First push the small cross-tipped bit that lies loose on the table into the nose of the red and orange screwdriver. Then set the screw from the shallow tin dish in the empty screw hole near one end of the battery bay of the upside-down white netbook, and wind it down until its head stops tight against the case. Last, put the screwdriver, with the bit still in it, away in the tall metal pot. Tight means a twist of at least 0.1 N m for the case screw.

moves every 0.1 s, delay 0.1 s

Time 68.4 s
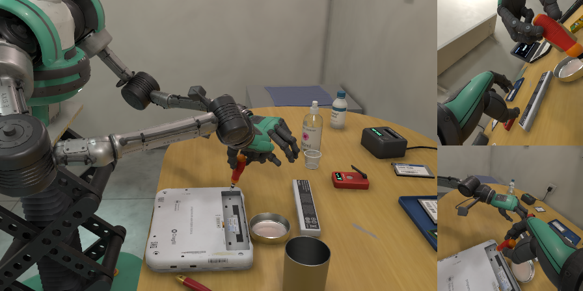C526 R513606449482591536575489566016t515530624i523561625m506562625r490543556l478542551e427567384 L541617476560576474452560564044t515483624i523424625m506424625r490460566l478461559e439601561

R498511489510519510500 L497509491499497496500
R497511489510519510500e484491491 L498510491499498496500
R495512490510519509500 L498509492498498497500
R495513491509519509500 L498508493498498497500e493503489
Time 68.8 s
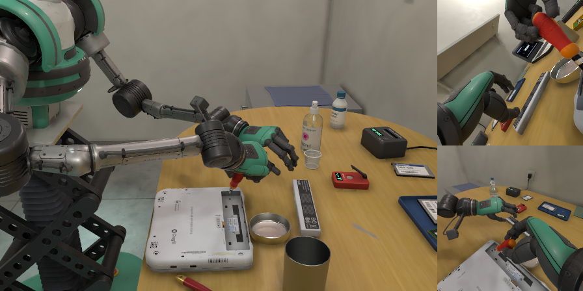C526 R513610445483582555591493540016t515530624i523561625m506562625r490543556l478542551e421565380 L541621473565572475453564560044t515483624i523424625m506424625r490460566l478461559e433604553

R494514493509518509500 L498507494
R494513493509516509500 L499505495500499498500
R494510495507513507500 L499504496
R495507497504509505500 L499504497499499499500
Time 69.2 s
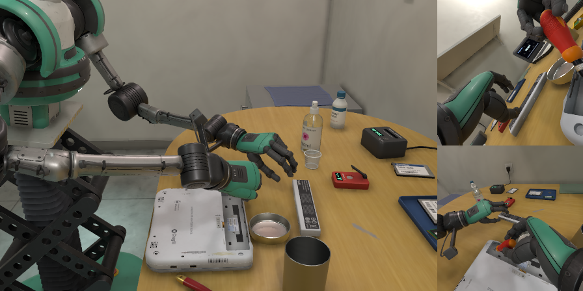C526 R510616441490570570599503512016t515530624i523561625m506562625r490543556l478542551e414562377 L540624470568569475454567558044t515483624i523424625m506424625r490460566l478461559e431605549

R498503498502505502500 L499502498
hold
R500499500
hold
L500499500
hold
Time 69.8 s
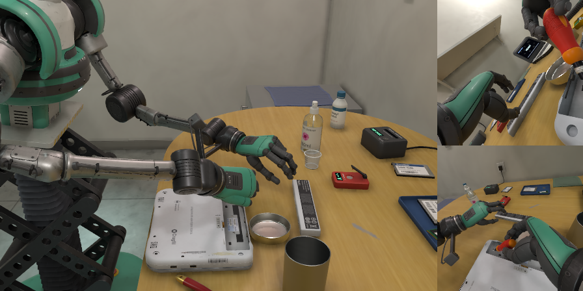C526 R509617441493568573600505505016t515530624i523561625m506562625r490543556l478542551e413560376 L540625469569568475454568557044t515483624i523424625m506424625r490460566l478461559e429606547

L500498500
hold
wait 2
R500500502
R501501503
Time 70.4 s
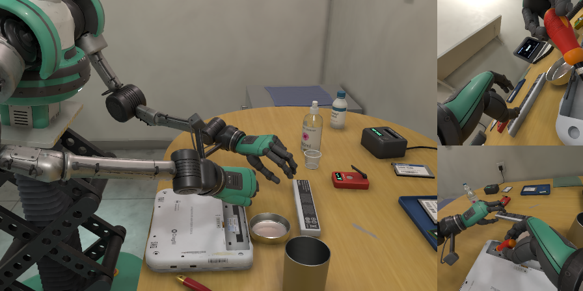C526 R509617441493568573600505505016t515530624i523561625m506562625r490543556l478542551e413560376 L540625469569568475454568557044t515483624i523424625m506424625r490460566l478461559e429606547

R502501504
R502502504
R502502503
R501502502
